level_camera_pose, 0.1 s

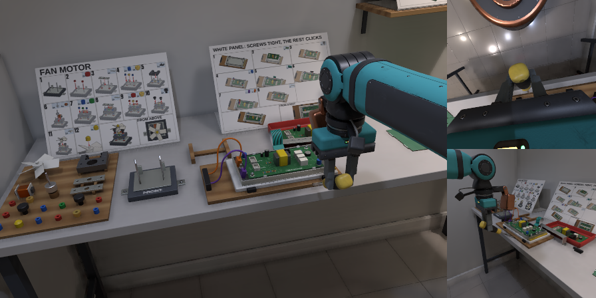R 206 447 615, 0 100 0, -98 0 -17, 32. Camera 566, -4 50 87, 100 8 0
R551612404500600500402500483032

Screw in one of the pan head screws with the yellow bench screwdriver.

R551614404500600500401500483000
